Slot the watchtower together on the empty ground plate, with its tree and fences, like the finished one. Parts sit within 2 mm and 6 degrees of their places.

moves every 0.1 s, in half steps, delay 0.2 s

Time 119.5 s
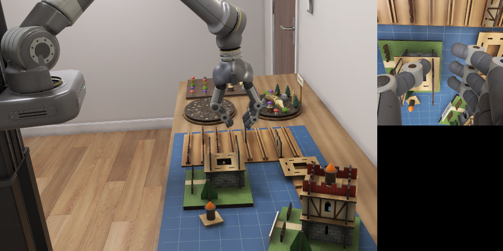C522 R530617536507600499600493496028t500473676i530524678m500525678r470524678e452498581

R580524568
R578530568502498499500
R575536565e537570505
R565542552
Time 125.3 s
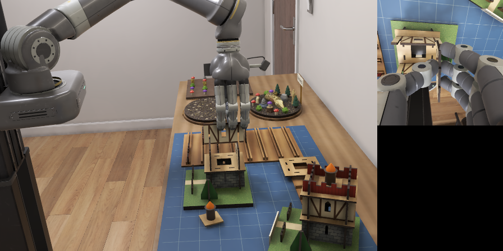C522 R521608506499598482499482402000t500487675i530508678m500509678r470510678e459520592

R499504498
hold
hold
R500502500500504496500
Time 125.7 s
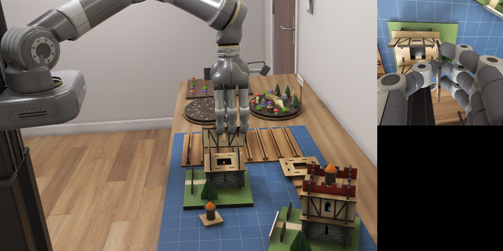C522 R521610506498598482497481402000t500487675i530508678m500509678r470510678e460522592

R499504498501508493500
R498506496
R499510498t500520491i500488495
R500512500
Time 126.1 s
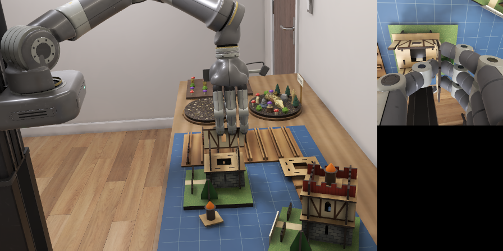C522 R521611506500598482493482402000t500487675i530508678m500509678r470510678e459522593

R498512501
R497512499
R497516499501500497500
R498518501
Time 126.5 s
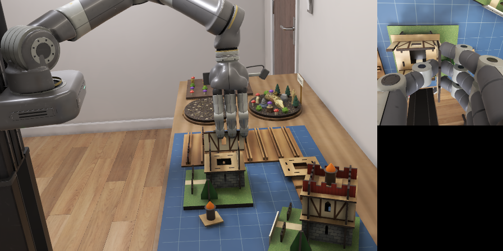C522 R521613506500598482493482402000t500487676i530508678m500509678r470510678e460524593

R498520501
R498522501
R498522501
R497520499502500499500
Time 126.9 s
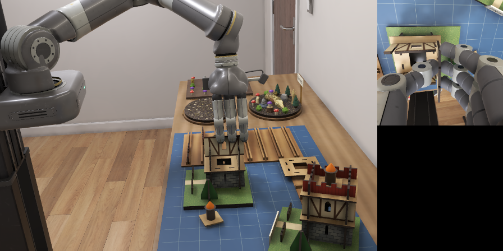C522 R521616506502598482493482402000t500487676i530508678m500509678r470510678e460525593

R497520499504500498500
R499514498
hold
hold
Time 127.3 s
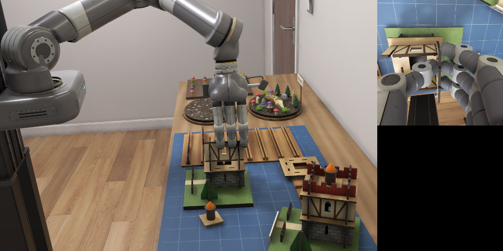C522 R521621506502599484493484402000t500487676i530508678m500509678r470510678e461526593

hold
R499508498504500498500e505504496
R498512496508500499500
R498518496508500499500t500519491i500487494
R498520496508500499500
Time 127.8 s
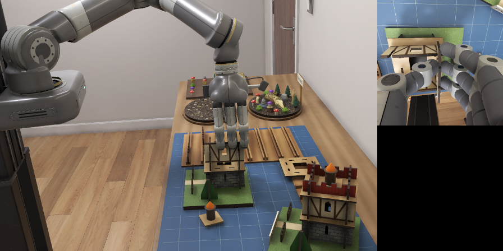C522 R521621505502599485493485401000t500487676i530508678m500509678r470510678e462527592

R497520499508500499500
R497518499506500499500
R499514498504500498500
R500510500
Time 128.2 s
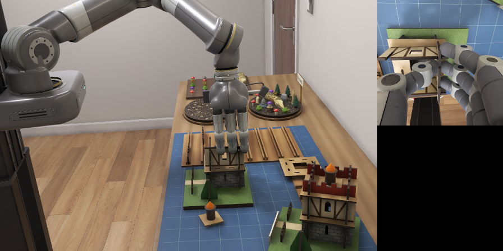C522 R521624505502600491493491401000t500487676i530508678m500509678r470510678e465526588

hold
hold
R500504500t500515493i500490495m500491496r500492496
R500500500t500505498i500497499m500497499r500497499
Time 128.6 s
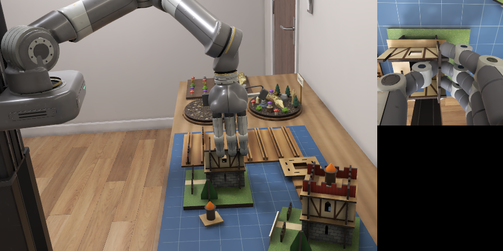C522 R521626505503600492493492401000t500487676i530508678m500509678r470510678e465526587

Rt500499500i500501500m500501500r500501500
R502498499t500498500i500502500m500502500r500502500
R500484500500498500500t500497500i500503500m500503500r500503500
R501468502500496500500t500496500i500504500m500504500r500504500
R502454514500486500500t500488500i500514500m500513500r500512500
R507448530501474502500m500513500e475462509
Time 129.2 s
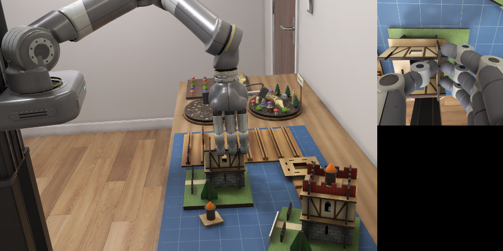C522 R521623505503600492494493400004t500484676i530510678m500511678r470512678e465524587

R511456550501468502500t500492500i500511500m500510500r500509500
R513468564500466500500
R514480572500466500500
R513488575501466502500
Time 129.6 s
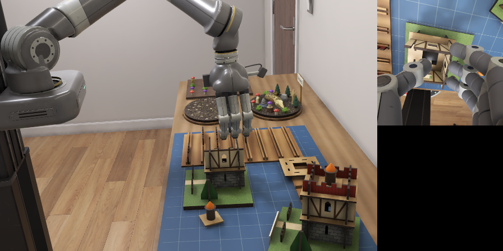C522 R522613513504600493514493401026t500474676i530523678m500524678r470523678e460516589

R516496576501466502500e468488523
R517500578501464502500e471496524
R515504579501464502500
R516508576500466500500
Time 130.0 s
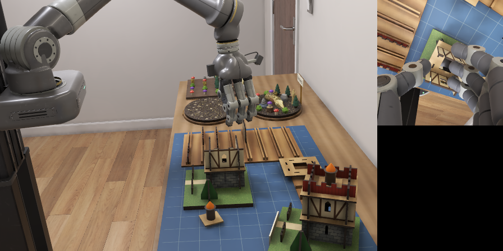C522 R525611528505600494536493407027t500474676i530525678m500524678r470524678e451512594

R516510576500466500500
R514512577500466500500
R516512576500466500500e485504515
R515514574500466500500e489508514
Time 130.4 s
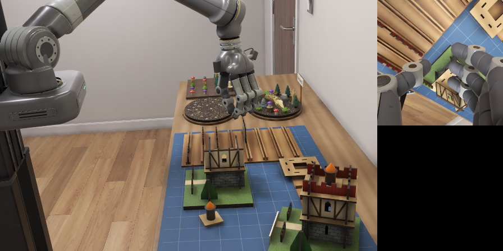C522 R529613547506600496563493422027t500474676i530525678m500524678r470524678e446511598

R515518574501466502500e491506510
R515520574500464500500e493508510
R514522572500464500500e494510511
R513524573500466500500e498512510
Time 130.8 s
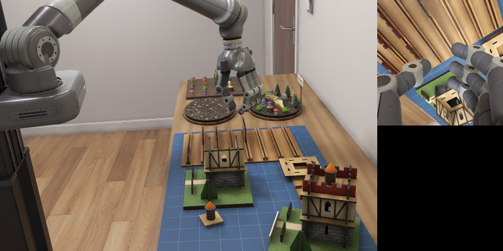C522 R532616562506600497579493439027t500474676i530525678m500524678r470524678e443512601

R514526572500466500500e500514509
R514530571500466500500e503518507
R515532568502466499500e505520507
R513536564502466499500
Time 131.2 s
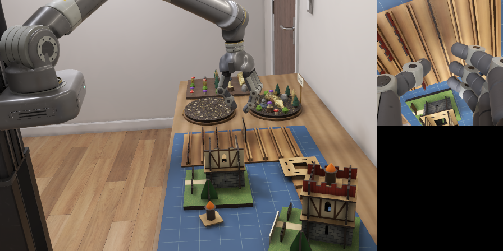C522 R535622581506600498594493466027t500474676i530525678m500524678r470524678e442515604

R511538554500470500500
R509536540500476500500
R506530524500482500500
R503522512502488499500
